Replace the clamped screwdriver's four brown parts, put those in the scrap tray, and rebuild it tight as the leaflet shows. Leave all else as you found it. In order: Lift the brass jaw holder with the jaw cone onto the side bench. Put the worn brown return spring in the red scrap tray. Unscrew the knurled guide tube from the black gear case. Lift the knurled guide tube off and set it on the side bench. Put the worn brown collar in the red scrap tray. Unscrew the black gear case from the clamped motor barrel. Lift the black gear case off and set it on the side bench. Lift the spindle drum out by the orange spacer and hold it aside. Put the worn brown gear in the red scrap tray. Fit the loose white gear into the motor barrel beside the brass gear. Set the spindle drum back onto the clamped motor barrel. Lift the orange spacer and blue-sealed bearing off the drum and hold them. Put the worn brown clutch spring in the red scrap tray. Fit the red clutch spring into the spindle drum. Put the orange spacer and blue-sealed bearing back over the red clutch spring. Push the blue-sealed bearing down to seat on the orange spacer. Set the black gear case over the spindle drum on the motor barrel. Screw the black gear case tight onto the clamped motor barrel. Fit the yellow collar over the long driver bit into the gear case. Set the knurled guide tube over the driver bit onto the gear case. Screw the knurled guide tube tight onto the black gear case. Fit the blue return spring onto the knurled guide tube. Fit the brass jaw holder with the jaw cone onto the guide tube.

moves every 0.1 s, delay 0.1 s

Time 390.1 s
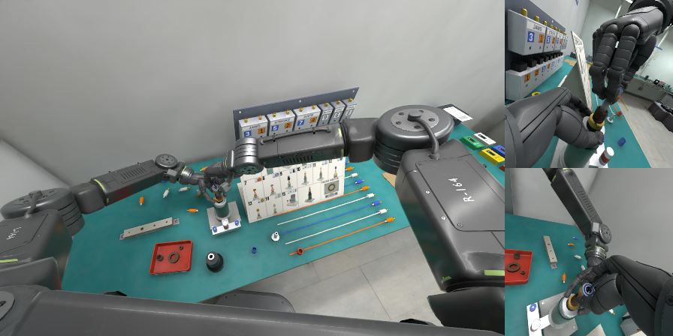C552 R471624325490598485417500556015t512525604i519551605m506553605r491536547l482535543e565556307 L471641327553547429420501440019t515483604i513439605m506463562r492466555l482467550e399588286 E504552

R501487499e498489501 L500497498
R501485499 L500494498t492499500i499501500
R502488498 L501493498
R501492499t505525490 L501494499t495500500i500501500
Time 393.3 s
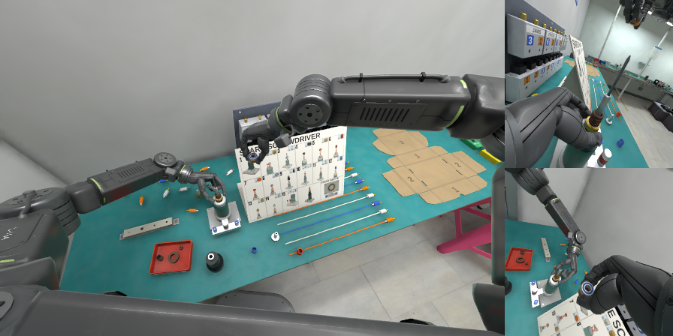C552 R503590329492599486417501556015t514525604i519551605m506553605r491536547l482535543e595538294 L471638326553547429420500440019t512482604i512439605m506463562r492466555l482467550e397587285 E504552

R543496503
R543498502e529505477
R543500502
R542501503
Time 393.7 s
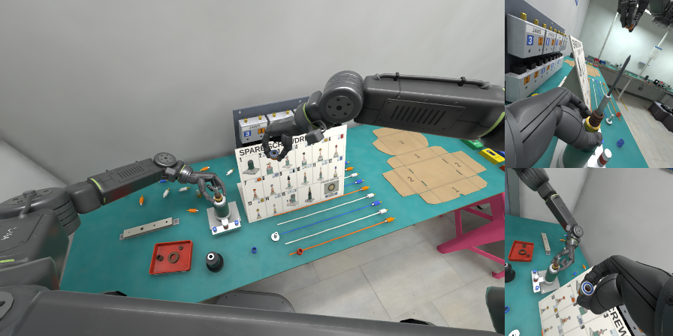C552 R516590330493599487417501556015t514525604i519551605m506553605r491536547l482535543e604540287 L471638326553547429420500440019t512482604i512439605m506463562r492466555l482467550e397587285 E504552

R540504503
R538507503
R531511502
R523513501
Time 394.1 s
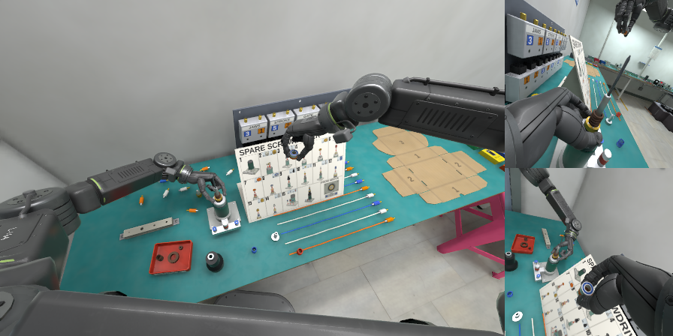C552 R528592331493599486417501556015t514525604i519551605m506553605r491536547l482535543e611543281 L470638326553547429420500440019t512482604i512439605m506463562r492466555l482467550e397587285 E504552

R513510500
Rt502525490i498488495
R502502499
hold
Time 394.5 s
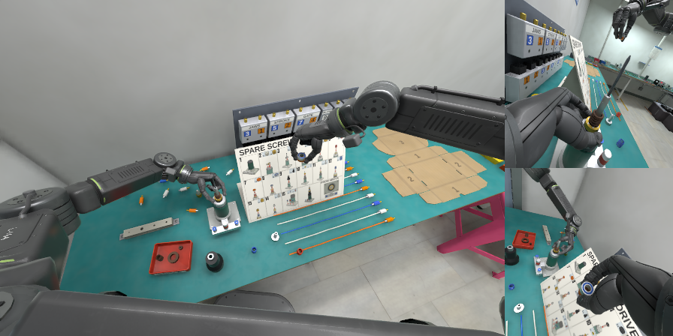C552 R531594332493599486417502556015t513525604i519551605m506553605r491536547l482535543e612545279 L470638326553547429420500440019t512482604i512439605m506463562r492466555l482467550e397587285 E504552

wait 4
R499499499
hold
hold
hold
L500495499503500503500
L500491499508500506500
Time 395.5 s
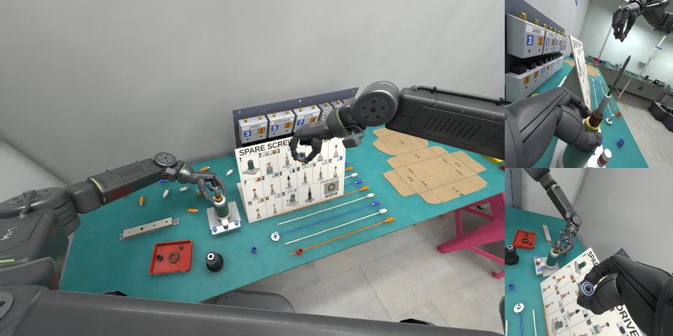C552 R531594332493599486417502556015t513525604i519551605m506553605r491536547l482535543e612545280 L471638326553547429420500440019t512482604i512439605m506463562r492466555l482467550e397587285 E504552

L500487499515500511500
L500485498522500516500
L501485497527500519500
L502486496530500521500
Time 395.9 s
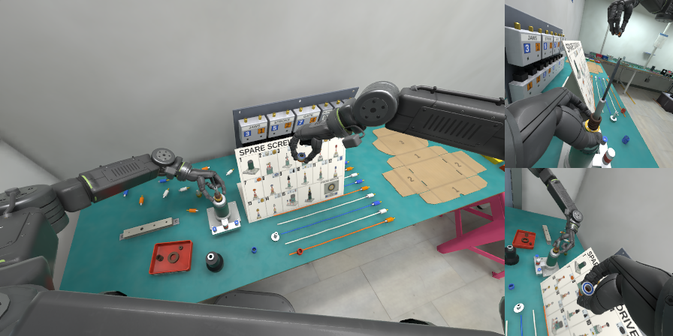C552 R531594332493599486417502556015t513525604i519551605m506553605r491536547l482535543e612545279 L470636326545564438420500441019t512482604i512439605m506463562r492466555l482467550e391580283 E504552

Rt504525490i499489496m498488495 L503489496530500522500e484467497
L503492495529500521500
L503494496526500518500
L503496496521500514500
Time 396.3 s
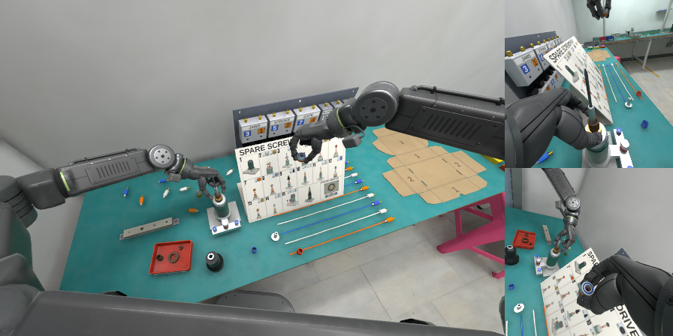C552 R531594332493599486417502556014t514525604i521551605m505553605r491536547l482535543e612545280 L470634326527589462420499440019t512482604i512439605m506463562r492466555l482467550e387570282 E504552

L502497498514500509500
L501498498
hold
hold
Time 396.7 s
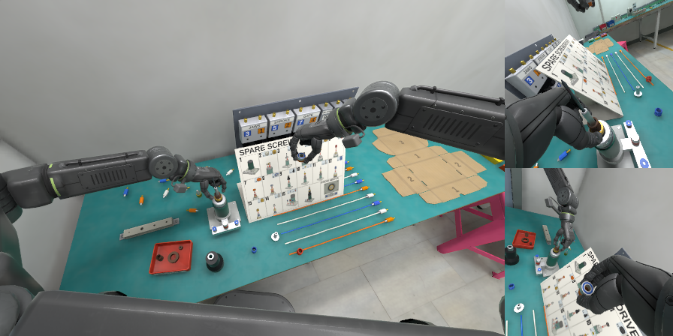C552 R531594332493599486417502556014t514525604i521551605m505552605r491536547l482535543e612545280 L471633326518596476420500440019t512482604i512439605m506463562r492466555l482467550e386568282 E504552

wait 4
L500500499
Rt502525490
hold
hold
L500500499t500495500i500506500
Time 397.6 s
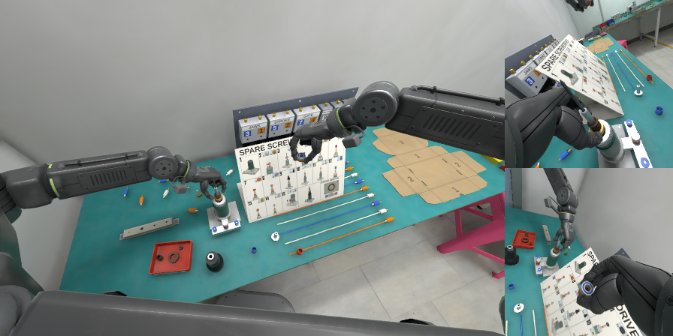C552 R531594332493599486417502556014t514525604i521551605m505553605r491536547l482535543e612545280 L470633326517596477420500440019t512482604i512439605m506463562r492466555l482467550e386568282 E504552

L500501499
Lt500495500i500506500
Lt500496500i501506500
Lt500496500i501506500
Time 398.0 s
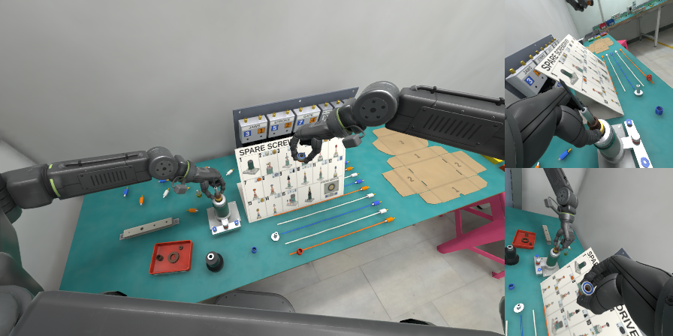C552 R531594332493599486417502556014t514525604i521551605m505553605r491536547l482535543e612545280 L470633326517596477420500440011t512477604i512445606m506463562r492466555l482467550e386568282 E504552

Lt500496500i501506500
Lt500498499i500503499
Lt501494498i501507497m500501499r500500499l500500499
Lt501489497i502511496m500500497r500500497l500500498
